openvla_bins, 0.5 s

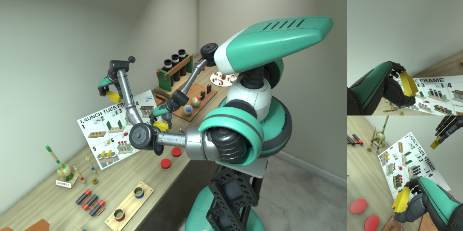R -62 48 1181, 6 70 71, -94 -19 27, 77, tips 15 2 124, 21 94 126, 4 94 125, -13 89 121, -28 91 108. L -293 -106 1134, 7 71 70, 86 31 -40, 78, tips 15 -4 125, 21 -97 126, 4 -96 125, -12 -92 122, -27 -91 109. Base. Camera 1057, -6 -71 -70

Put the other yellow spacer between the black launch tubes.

128 128 128 128 128 128 167 128 128 128 128 128 128 128 128 128 128 128 128 128 128 128 128 128 128 128 128 128 167 128 128 128 128 128 128 128 128 128 128 128 128 128 128 128 122 63 124
